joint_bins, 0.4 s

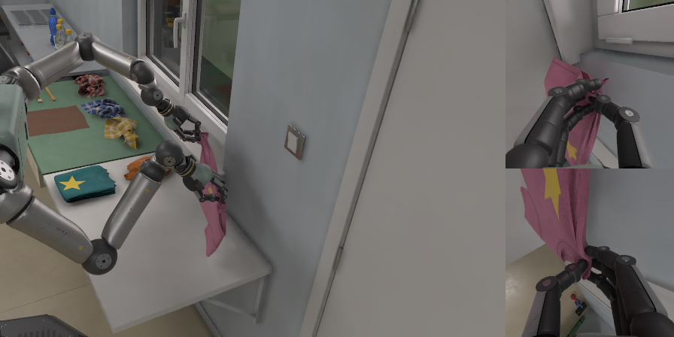R joints 41 10 -28 108 39 -102 -9, 692 -157 1121, 70 0 -71, 71 0 70, 3, tips 0 -12 144, 23 2 145, 0 8 148, -23 -1 146. L joints 109 44 -102 106 -65 -25 -32, 692 212 1121, 70 0 -72, 72 0 70, 0, tips 0 7 143, 23 8 140, 0 -11 148, -23 2 144. Torso joints 766. Base. Camera 321 -1327 2049, 31 77 -55, 95 -29 12

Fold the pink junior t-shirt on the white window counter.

131 131 125 129 130 127 131 0 128 128 129 128 128 128 128 128 128 128 128 128 129 127 129 125 130 129 122 0 128 128 128 128 128 128 128 128 128 128 128 128 128 128 128 128
